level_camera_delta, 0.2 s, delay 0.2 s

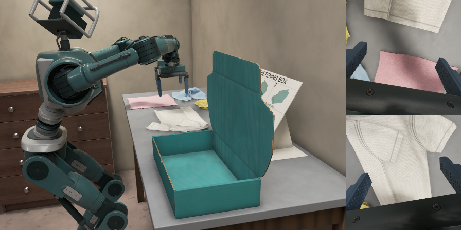R -13 341 1473, 1 100 1, -98 1 -21, 109. L -35 345 1724, 0 100 0, -98 0 -21, 110. Base. Camera 497, -1 29 96, 100 4 0

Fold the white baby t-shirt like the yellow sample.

R452495516500500501500 L464489505500500500500 B500500500
